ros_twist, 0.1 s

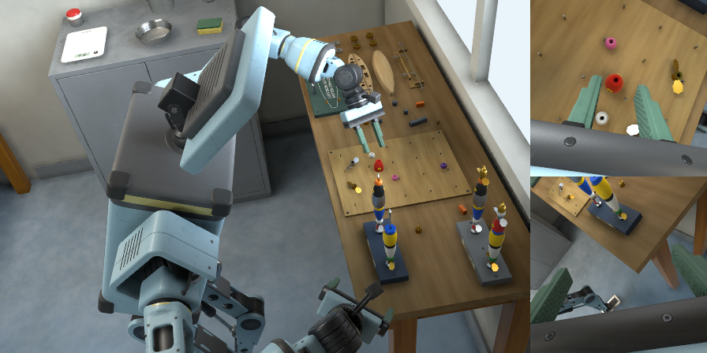R 418 -277 1071, 27 75 -60, 83 -50 -26, 110. L 505 313 942, 25 -57 -79, -92 -40 0, 37. Base. Camera 392 -972 2126, -12 71 -70, 99 1 -15

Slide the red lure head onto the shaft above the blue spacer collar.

right_twist: {linear: {x: 0.000, y: 0.000, z: 0.000}, angular: {x: 0.00, y: 0.00, z: 0.00}}
right_gripper: {position: 0.110}
left_twist: {linear: {x: 0.037, y: -0.056, z: -0.102}, angular: {x: 0.00, y: 0.00, z: 0.00}}
left_gripper: {position: 0.037}
cmd_vel: {linear: {x: 0.000, y: 0.000}, angular: {z: 0.00}}
